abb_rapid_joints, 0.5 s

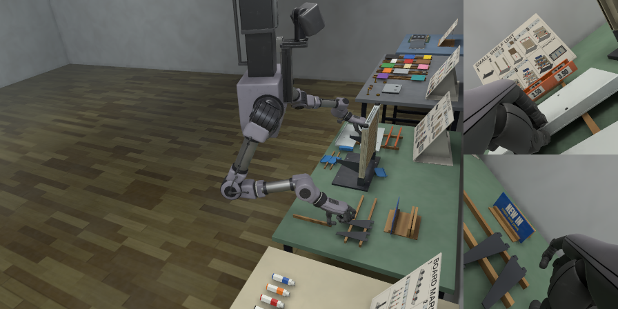R joints -31 8 132 -1 -49 0, 351 -304 86, 26 -11 -96, 96 11 25, 29, tips 15 16 109, 24 77 109, 5 44 74, -11 40 66, -27 37 60. L joints 9 51 54 107 -40 -71, 485 628 24, 34 -7 -94, -92 18 -34, 0, tips 15 -40 124, 21 -52 126, 5 -53 125, -11 -40 63, -27 -38 57. Torso joints 432. Base. Camera 297 -1497 1095, -27 83 -49, 96 25 -10
T_ROB_R: MoveAbsJ [-31.4,8.1,131.9,-0.7,-48.6,-0.2], vmax, fine, tool0;
T_ROB_R: g_MoveTo 29.4;
T_ROB_R: Set_thumb [15.4,15.7,108.8];
T_ROB_R: Set_index [23.6,76.6,109.4];
T_ROB_R: Set_middle [5.0,43.5,74.1];
T_ROB_R: Set_ring [-11.3,40.3,65.9];
T_ROB_R: Set_little [-27.0,37.5,59.7];
T_ROB_L: MoveAbsJ [9.0,50.9,54.3,106.8,-40.4,-70.7], vmax, fine, tool0;
T_ROB_L: g_MoveTo 0.0;
T_ROB_L: Set_thumb [14.5,-40.3,123.7];
T_ROB_L: Set_index [20.8,-52.2,125.9];
T_ROB_L: Set_middle [5.0,-53.1,124.7];
T_ROB_L: Set_ring [-11.4,-40.0,62.7];
T_ROB_L: Set_little [-27.2,-37.9,56.8];
Set_torso [431.9];
Set_base [0.0,0.0,0.0];

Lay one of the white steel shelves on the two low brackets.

T_ROB_R: MoveAbsJ [-31.4,8.1,131.9,-0.7,-48.6,-0.3], vmax, fine, tool0;
T_ROB_R: g_MoveTo 28.9;
T_ROB_R: Set_index [23.8,76.2,110.1];
T_ROB_R: Set_middle [5.0,43.7,73.6];
T_ROB_R: Set_ring [-11.5,40.2,65.7];
T_ROB_R: Set_little [-27.3,37.3,59.2];
T_ROB_L: MoveAbsJ [4.6,54.4,61.7,106.6,-37.8,-64.3], vmax, fine, tool0;
T_ROB_L: Set_thumb [19.1,-70.1,108.4];
T_ROB_L: Set_index [18.9,-33.8,117.0];
T_ROB_L: Set_middle [5.0,-39.2,116.9];
T_ROB_L: Set_ring [-11.4,-41.2,57.7];
T_ROB_L: Set_little [-27.2,-38.4,53.3];
